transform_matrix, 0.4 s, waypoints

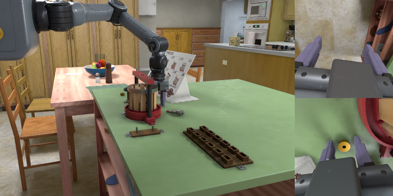R 138 -659 15, -1 1 -100, -31 95 1, 45. L 387 63 298, 0 0 -100, 0 -100 0, 94. Base. Camera -1043 -420 380, 95 -15 -27, -16 -99 0
right matrix: -0.952 -0.306 -0.007 0.138 -0.306 0.952 0.006 -0.659 0.005 0.008 -1.000 0.015; gripper: 0.045
left matrix: 1.000 -0.001 -0.001 0.387 -0.001 -1.000 0.000 0.063 -0.001 0.000 -1.000 0.298; gripper: 0.094
base: 0.000 0.000 0.000

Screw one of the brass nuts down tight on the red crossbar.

right matrix: -0.952 -0.307 -0.007 0.138 -0.307 0.952 0.005 -0.659 0.005 0.007 -1.000 0.014; gripper: 0.005
